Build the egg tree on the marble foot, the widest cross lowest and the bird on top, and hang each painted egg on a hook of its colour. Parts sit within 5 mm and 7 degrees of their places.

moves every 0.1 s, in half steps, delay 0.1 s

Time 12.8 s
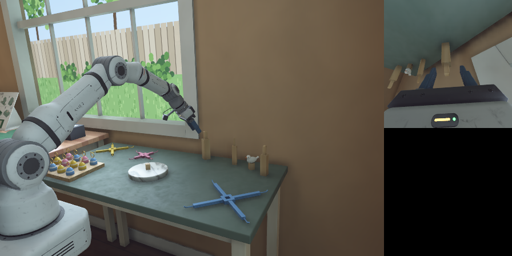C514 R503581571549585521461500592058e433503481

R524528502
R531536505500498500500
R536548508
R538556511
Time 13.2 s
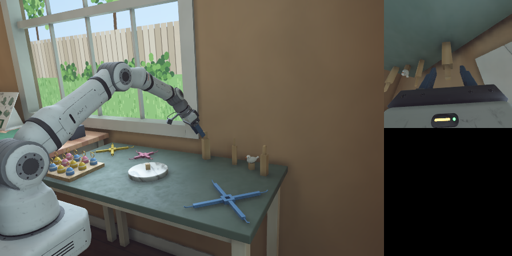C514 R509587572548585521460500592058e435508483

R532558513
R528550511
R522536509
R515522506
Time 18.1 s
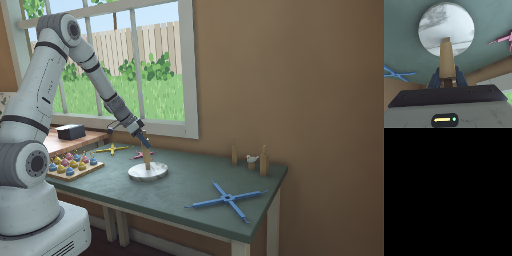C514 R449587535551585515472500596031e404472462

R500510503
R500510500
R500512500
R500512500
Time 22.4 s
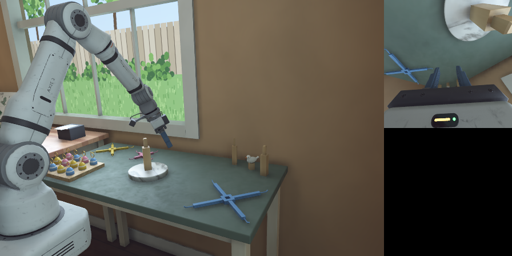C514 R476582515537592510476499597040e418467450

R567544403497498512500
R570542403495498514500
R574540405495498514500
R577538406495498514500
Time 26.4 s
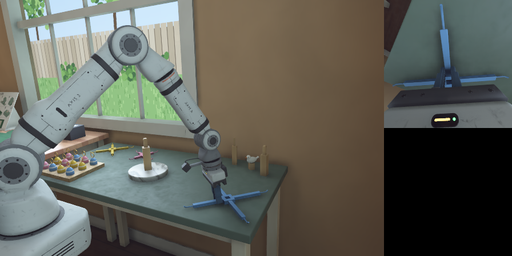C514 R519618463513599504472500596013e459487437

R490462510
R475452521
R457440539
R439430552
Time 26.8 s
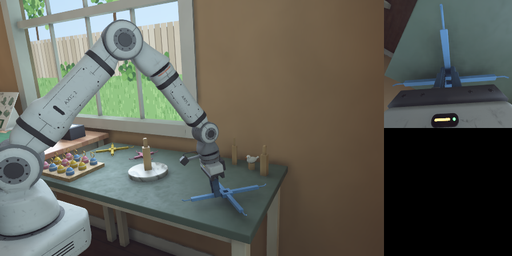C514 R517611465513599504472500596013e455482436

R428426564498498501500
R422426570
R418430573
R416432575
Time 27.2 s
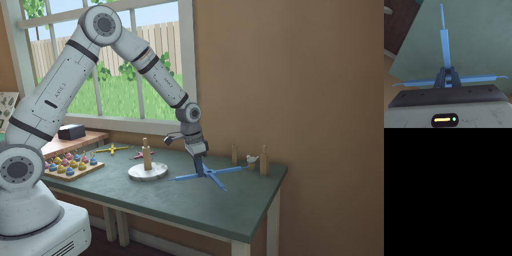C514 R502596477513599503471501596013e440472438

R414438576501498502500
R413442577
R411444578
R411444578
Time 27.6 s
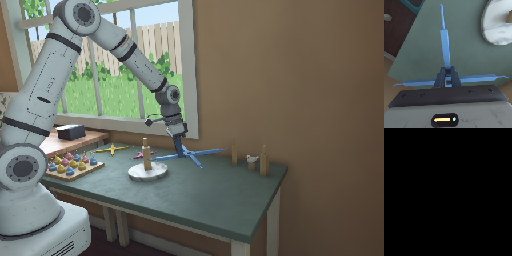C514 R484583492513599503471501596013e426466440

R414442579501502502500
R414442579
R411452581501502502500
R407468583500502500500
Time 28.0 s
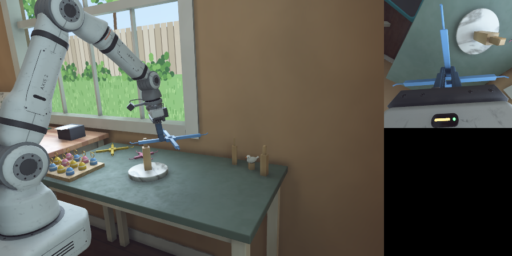C514 R465571508513599503472500596013e415463441

R407490583
R412508580
R427520566
R444526552
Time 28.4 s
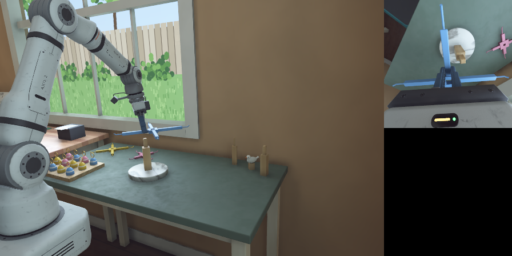C514 R446567525513599503473501596013e408464448

R465526531502500499500
R482522516
hold
hold
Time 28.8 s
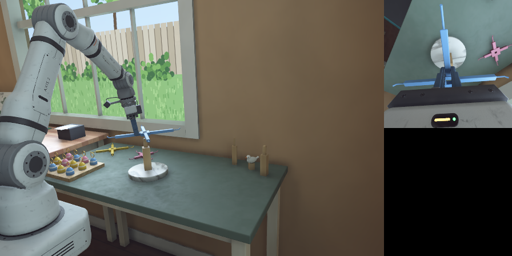C514 R437573532514599503473501596013e406467454

hold
R500500500
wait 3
R500502500
R499506498
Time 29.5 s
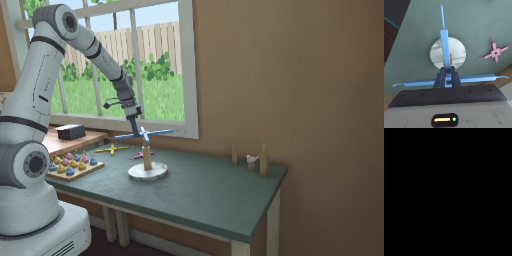C514 R437573533514599503473500596013e406467455

R499510496
R499510496501498502500
R499510498
R500510500
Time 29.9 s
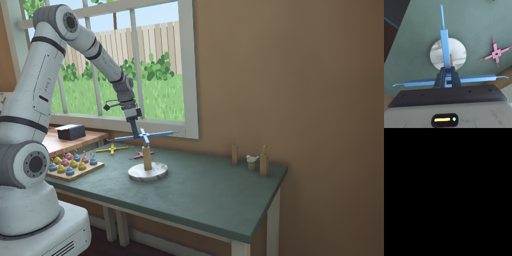C514 R437575532513599504472500596013e406467455

R500512500
R500512500
R500512500
R500512500
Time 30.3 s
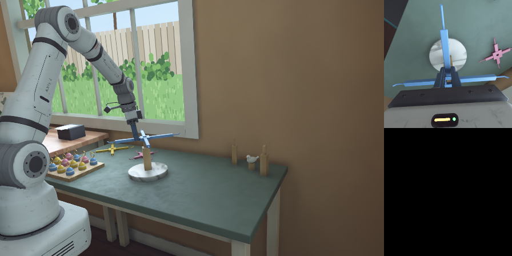C514 R437578532513599504472500596013e407468456

R499510498
R500510500
R500510500
R500512500
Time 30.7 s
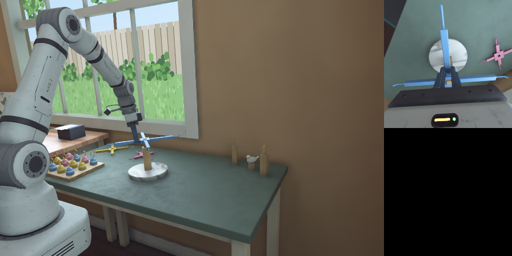C514 R437580532513599504472500596013e407469457

R500510500
R500510500
R500512500
R499512498
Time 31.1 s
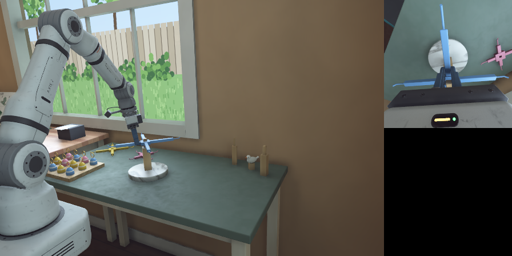C514 R437583532513599504472500596013e407470458

R499512498
R500510500
R500510500
R500510500
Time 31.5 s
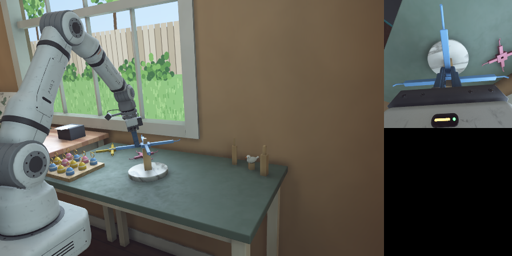C514 R437585532513599504472500596013e408471459

R499510498
R499508498500500500500
R500500500
hold
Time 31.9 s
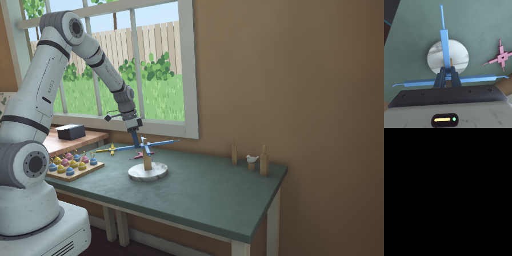C514 R437586532514599504472499596013e408471460

hold
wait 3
R500500500500500500521
hold
hold
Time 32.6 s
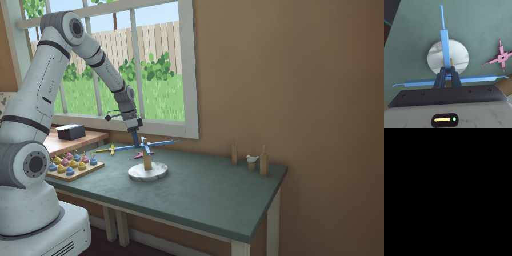C514 R437586532513599504472500596013e408471460

hold
hold
hold
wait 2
R499488498
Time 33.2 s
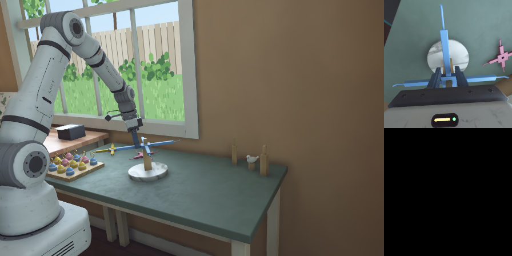C514 R437586532513599504472500596034e408471460

R496474498
R496460498
R502454496499498498500
R523452491500494497500
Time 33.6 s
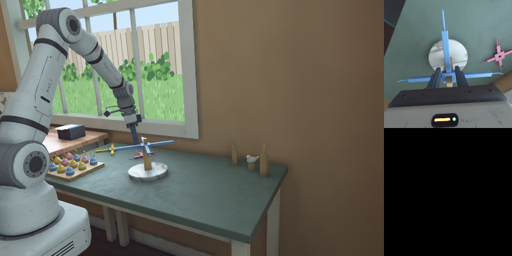C514 R437580532513599504472500596034e407469457

R549454486502490496519
R580460481502482493500
R602466477503478490500
R616476472503474488500
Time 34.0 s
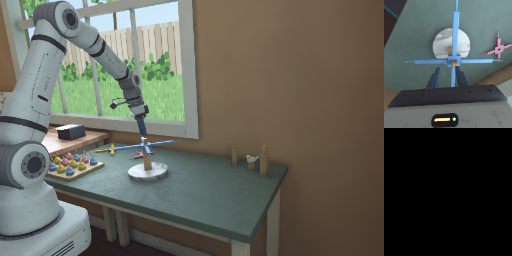C514 R449571529516598507462500593040e409466452

R623482471505474486500
R624492473508474487500
R625502474509474486500
R625512474511474484500
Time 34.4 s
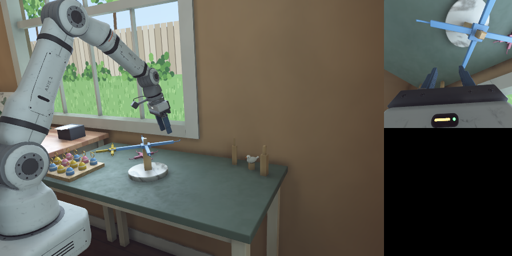C514 R474568523523596515446500584053e416466447

R624520476511476484500
R624524476509480486500
R624526476509482488500
R624524476509484488500
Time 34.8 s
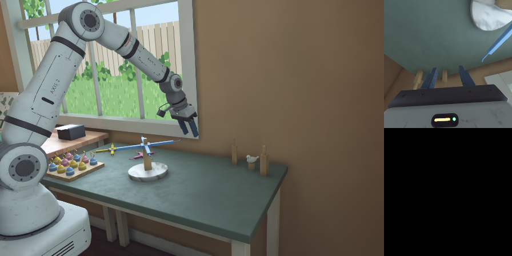C514 R500572519528592526432500574053e428469446

R624522476510486490500
R624520476508488491500
R624522476510488490500
R623524474512488489500
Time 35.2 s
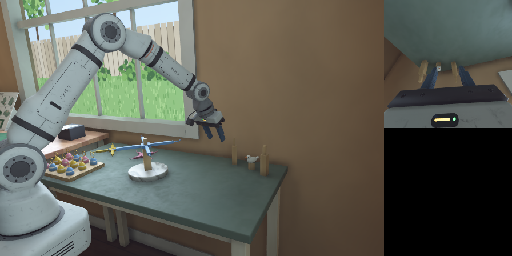C514 R526577514531589535425500566053e442477445

R621524475513488488500
R617524476513488488500
R609524479514488489500
R591520482514490489500
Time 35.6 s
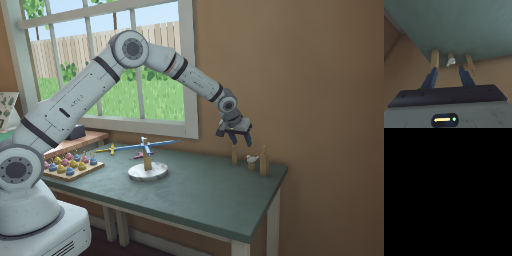C514 R551582509534582546419500559053e458489443

R572518486511492492500
R548510492508494494500
R531506495
R513502498503498498500
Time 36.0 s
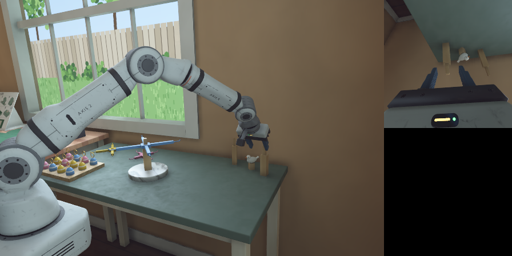C514 R565585507534577553416500554053e468499441

hold
hold
hold
hold
R502508506
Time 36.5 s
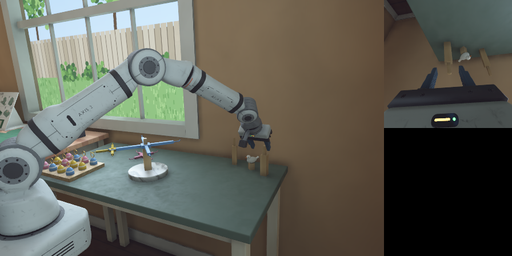C514 R566585506535576554416500554053e469501440

R507518512500502500500
R514534522
R518544531500502500500
R523554538
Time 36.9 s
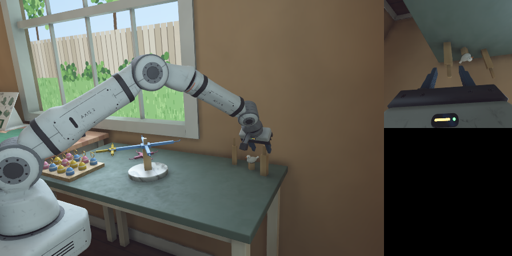C514 R568590510535577554416500555053e471504442

R524554539
R522550536
R519542529
R515530521
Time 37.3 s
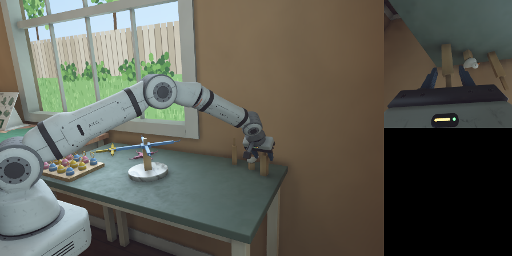C514 R573601518535577554416500555053e475518447

R510518513
R505506506
hold
R500498500
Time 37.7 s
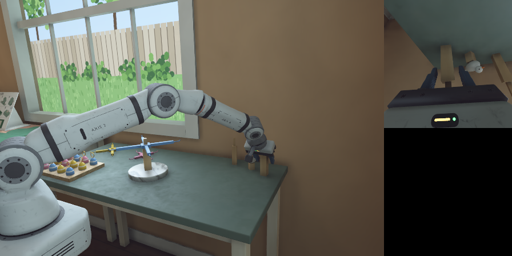C514 R574604520535577554417500555053e477525449

R500498500500500500467
hold
R500500500
hold
hold
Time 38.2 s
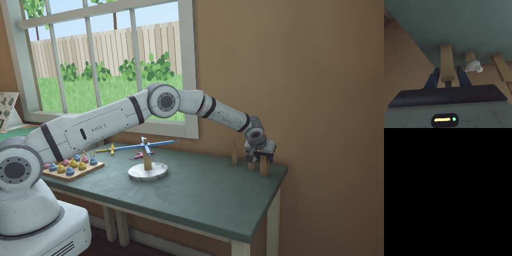C514 R575604520535577554417500555038e477525449

hold
hold
hold
R500498500500500500492
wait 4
R499490498
R497478500
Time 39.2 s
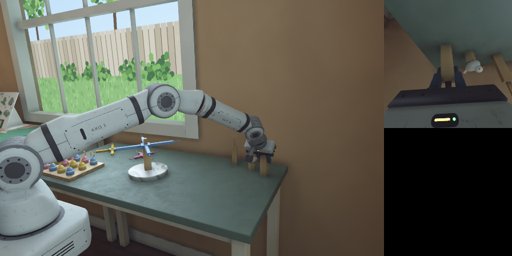C514 R575604520535577554417500555026e477525449

R484466502500498500500
R468462507500492500500
R443452510500486500500
R421444514500480500500
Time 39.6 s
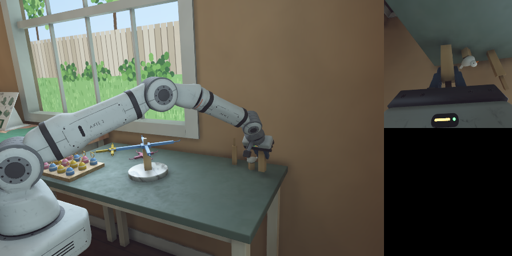C514 R571598521534577555415500553026e475519449

R400438517502476499500
R390438519502474499500
R385438520503474500500
R384440518503474500500
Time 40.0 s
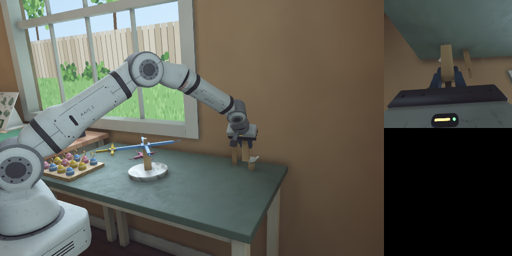C514 R552586524526576560408501539026e465500448

R383440520504472499500
R381442521507472500500
R384446521510476500500
R384450521510478500500
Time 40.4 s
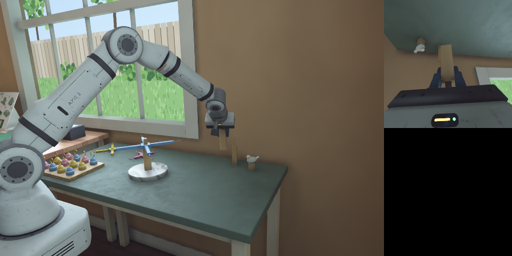C514 R528574527515573567402501521026e452484445

R381460521504478499500
R378470520500476500500
R375476520496476501500
R373478520494478502500
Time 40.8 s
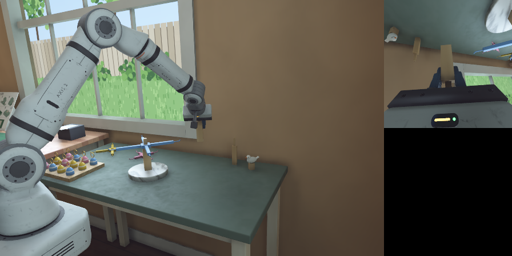C514 R503566531505570571400501506026e439473442

R370480519494478502500
R371482518493478500500
R374482518493478500500
R374484518494480499500
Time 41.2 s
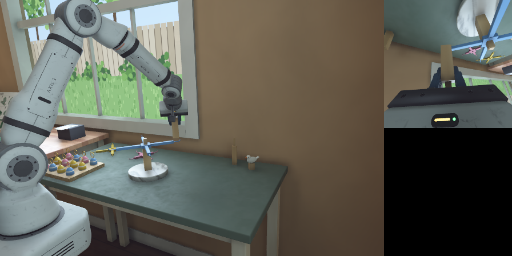C514 R476562535494574568400501490026e426466441

R386488517496482501500
R402492515496484501500
R426498510496486501500
R448502506497490500500
